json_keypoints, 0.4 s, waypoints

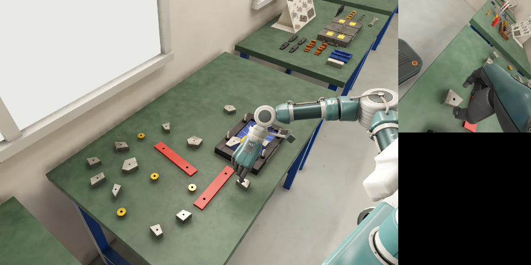R 472 -146 908, 1 0 -100, -29 96 0, 29, tips 15 17 125, 15 77 125, 6 44 74, -10 40 66, -22 39 60. Base. Camera 99 374 1696, 56 -45 -69, -61 -79 2
{"arm": {"points": [471.5, -146.7, 1027.7, 479.4, -169.5, 907.7, 465.3, -122.8, 907.8], "thumb": [15.1, 16.5, 124.5], "index": [14.9, 76.9, 125.4], "middle": [6.2, 43.6, 74.1], "ring": [-9.9, 39.9, 66.0], "little": [-21.6, 39.3, 59.7]}, "base": [0.0, 0.0, 0.000]}

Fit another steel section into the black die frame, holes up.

{"arm": {"points": [470.5, -148.0, 988.7, 478.7, -170.7, 868.6, 463.7, -123.8, 868.8], "thumb": [15.2, 15.9, 124.5], "index": [15.5, 76.8, 125.3], "middle": [6.2, 43.6, 74.2], "ring": [-9.9, 40.5, 65.1], "little": [-21.2, 39.3, 59.0]}, "base": [0.1, -0.2, 0.000]}
